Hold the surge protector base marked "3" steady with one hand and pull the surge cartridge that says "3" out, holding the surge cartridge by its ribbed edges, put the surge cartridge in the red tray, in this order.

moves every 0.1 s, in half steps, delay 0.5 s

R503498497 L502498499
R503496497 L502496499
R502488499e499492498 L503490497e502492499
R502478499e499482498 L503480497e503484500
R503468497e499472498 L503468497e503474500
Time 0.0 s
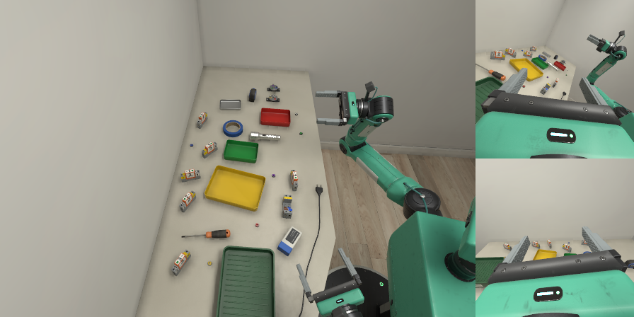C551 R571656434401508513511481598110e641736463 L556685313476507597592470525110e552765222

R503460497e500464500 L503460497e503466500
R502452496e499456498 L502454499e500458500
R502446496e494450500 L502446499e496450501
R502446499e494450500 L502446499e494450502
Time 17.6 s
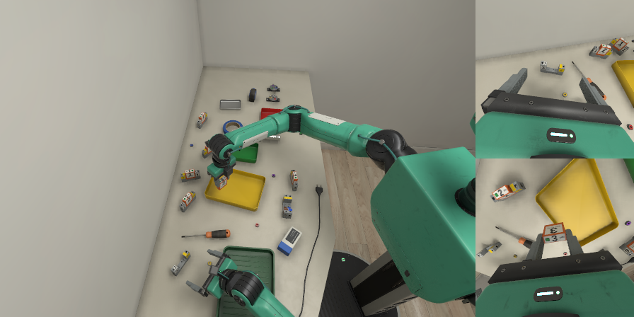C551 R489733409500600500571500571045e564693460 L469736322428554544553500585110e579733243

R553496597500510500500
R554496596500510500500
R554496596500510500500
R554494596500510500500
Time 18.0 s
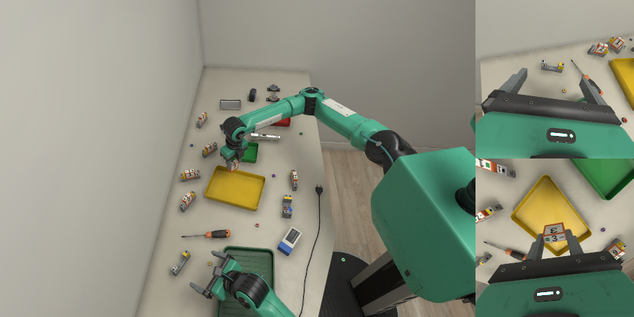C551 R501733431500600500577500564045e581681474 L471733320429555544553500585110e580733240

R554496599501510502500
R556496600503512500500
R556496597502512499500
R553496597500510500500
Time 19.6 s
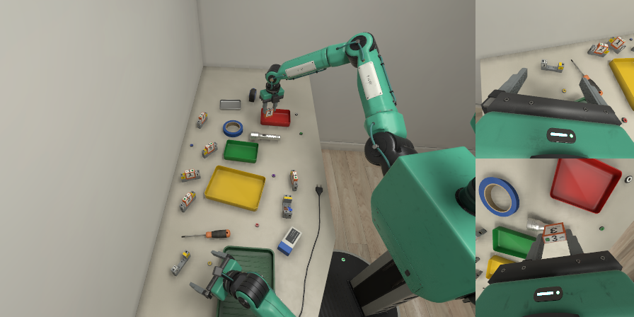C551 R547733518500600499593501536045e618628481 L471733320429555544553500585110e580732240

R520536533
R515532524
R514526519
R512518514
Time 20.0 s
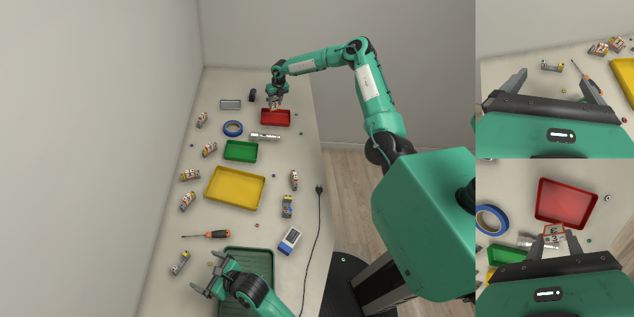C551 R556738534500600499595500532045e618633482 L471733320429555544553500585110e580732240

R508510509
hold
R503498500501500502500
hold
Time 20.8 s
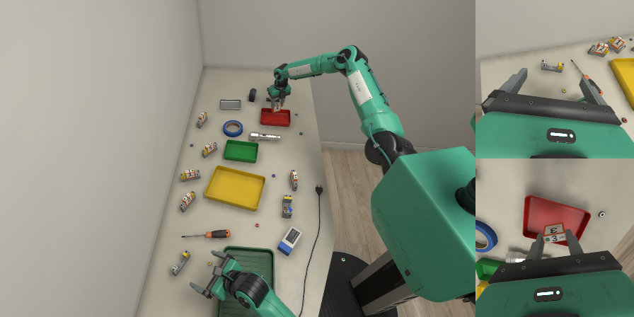C551 R561748543500600499595500532045e613642484 L471733320429555544553500585110e580732240

hold
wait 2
R503498497
R503504497
R502508499
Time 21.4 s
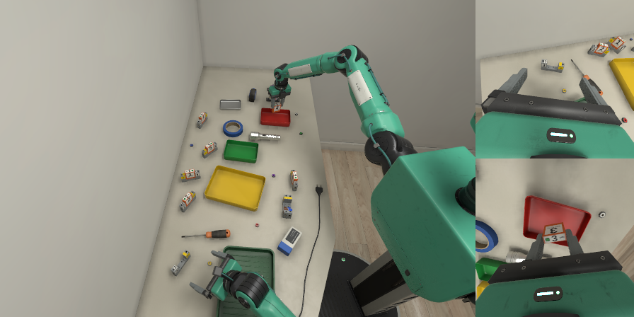C551 R560748543500600500595500532045e613642484 L471733320429555544553500585110e580732240

R502508499
R502508499
R503508497
R503508497
R503508497
R503508497
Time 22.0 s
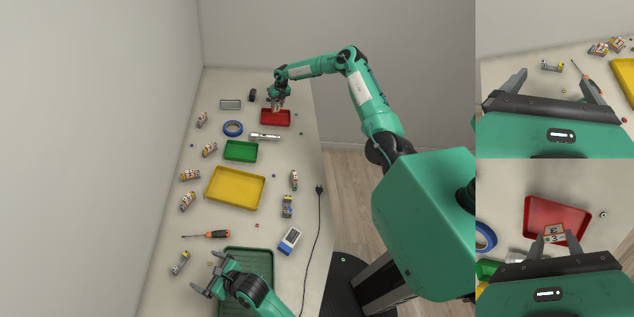C551 R560750543500600500595500532045e613643484 L471733320429555544553500585110e580732240

R502508499
R502508499
R502508499
R503508500
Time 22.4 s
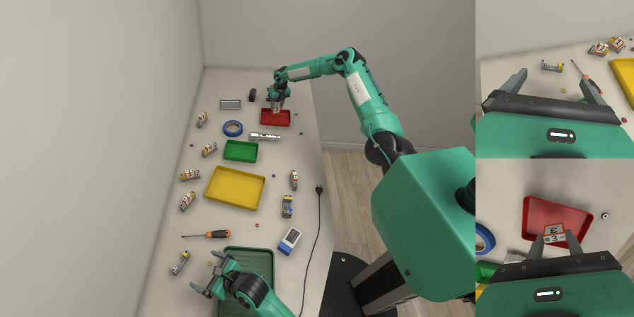C551 R560752543500600500595500532045e612644484 L471733320429555544553500585110e580732240

R504508499
R503508497
R503508497
R502508499
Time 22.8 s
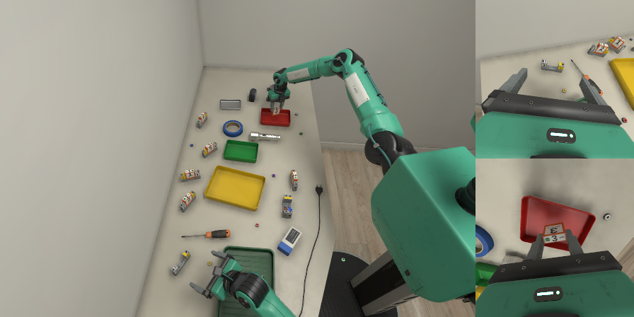C551 R560755543500600500595500532045e611645484 L471733320429555544553500585110e580732240

R502508499
R502508499
R503508497
R503496497
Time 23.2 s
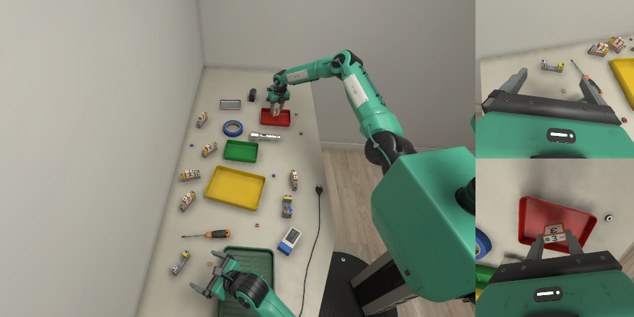C551 R560757543500600500595500532045e610647484 L471733320429555544553500585110e580732240

hold
hold
R502498499
hold
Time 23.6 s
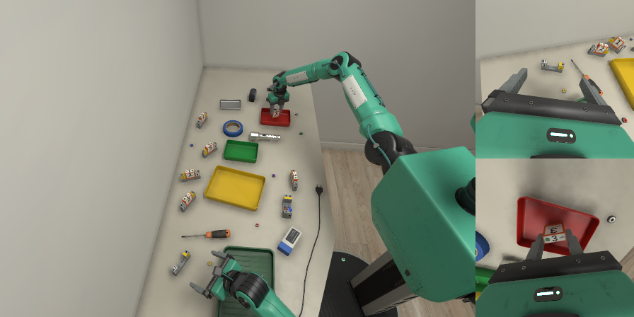C551 R560759543500600500595500532045e609649484 L471733320429555544553500585110e580732240

hold
R502498499500500500525
hold
hold
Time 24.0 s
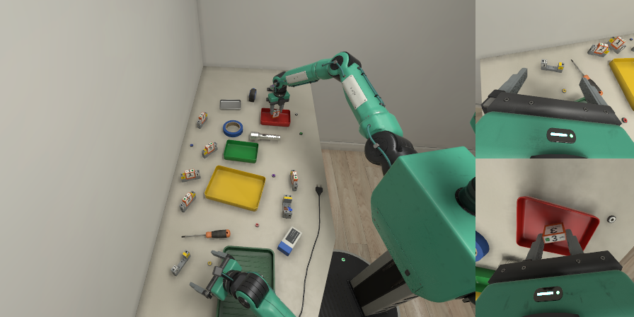C551 R560759543500600500595500532045e609648484 L471733320429555544553500585110e580733240

hold
R503496497
R503492495
R505486493
R507472486
R509458476
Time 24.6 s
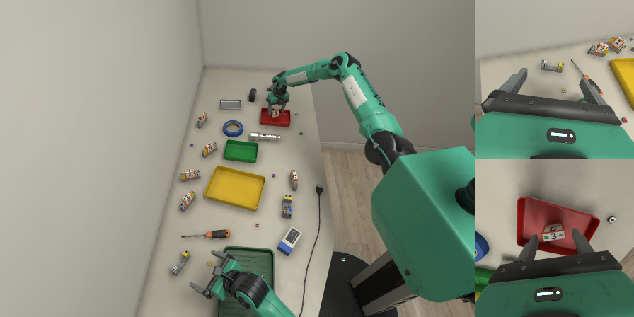C551 R560760543500600500595500532070e609649484 L471733320429555544553500585110e580732240

R512442468
R512430463
R514428461
R514430461
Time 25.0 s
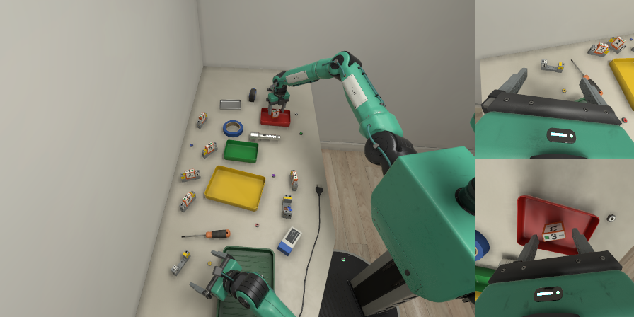C551 R561758542500600500595500532070e610647484 L471733320429555544553500585110e580732240

R512442468
R510458478
R505478488
R503490495
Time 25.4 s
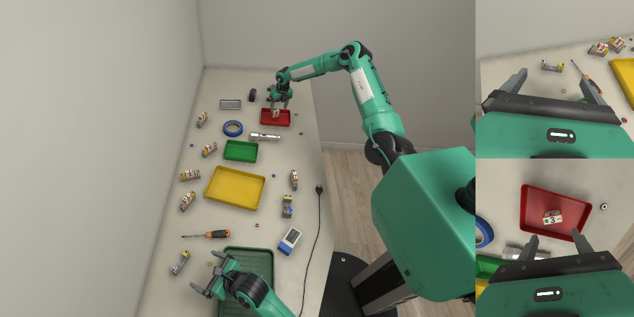C551 R563747536500600500595500532070e616635483 L471733320429555544553500585110e580732240

hold
hold
hold
hold
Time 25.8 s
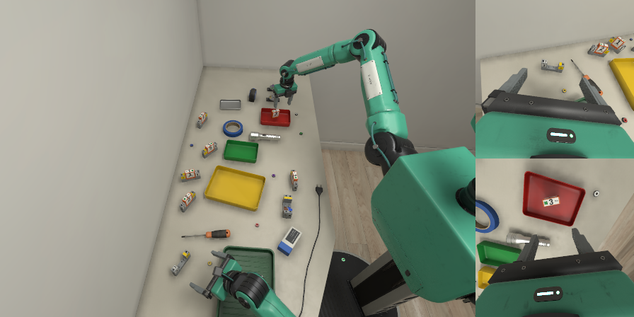C551 R565735530500600500595500532070e622624480 L471733320429555544553500585110e580732240

hold
R502498499
hold
hold
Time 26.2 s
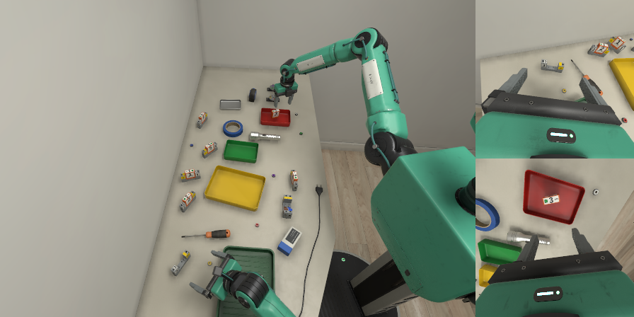C551 R565734529500600500595500532070e622623479 L471733320429555544553500585110e580732240

hold
hold
hold
hold
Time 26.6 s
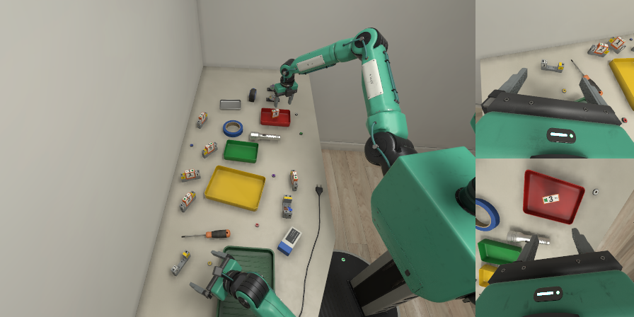C551 R565734529500600500595500532070e622623479 L471733320429555544553500585110e580732240

hold
hold
hold
hold
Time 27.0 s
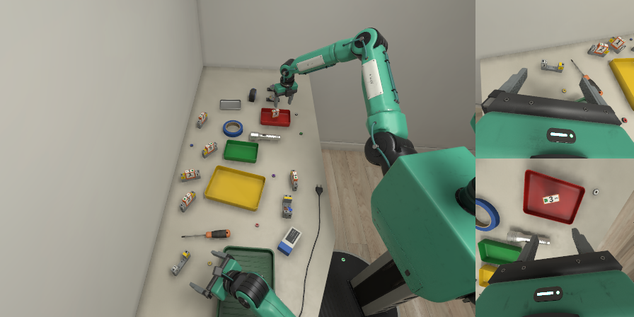C551 R565734529500600500595500532070e622623479 L471733320429555544553500585110e580732240

hold
hold
hold
hold
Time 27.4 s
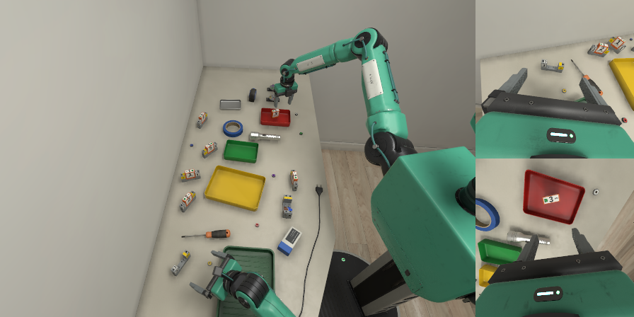C551 R565734529500600500595500532070e622623479 L471733320429555544553500585110e580732240

done
